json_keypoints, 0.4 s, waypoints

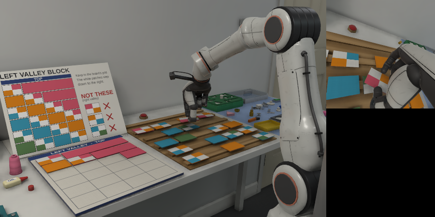R 661 -196 47, -2 2 -100, 83 -55 -3, 26, tips 23 32 155, 24 97 157, 9 63 92, -15 60 81, -31 59 74. Base. Camera -243 666 479, 75 -60 -30, -62 -78 2
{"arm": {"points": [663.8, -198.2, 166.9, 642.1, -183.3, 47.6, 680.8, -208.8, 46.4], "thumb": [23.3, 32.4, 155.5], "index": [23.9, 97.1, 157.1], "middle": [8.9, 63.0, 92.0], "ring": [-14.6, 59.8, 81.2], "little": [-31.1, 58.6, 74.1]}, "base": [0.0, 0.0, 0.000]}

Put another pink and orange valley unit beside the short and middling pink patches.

{"arm": {"points": [656.8, -130.5, 166.7, 645.4, -113.7, 47.4, 661.5, -139.7, 46.1], "thumb": [24.2, 37.8, 154.0], "index": [24.7, 91.8, 155.5], "middle": [8.9, 62.5, 92.6], "ring": [-14.8, 59.5, 81.2], "little": [-30.2, 58.6, 74.9]}}
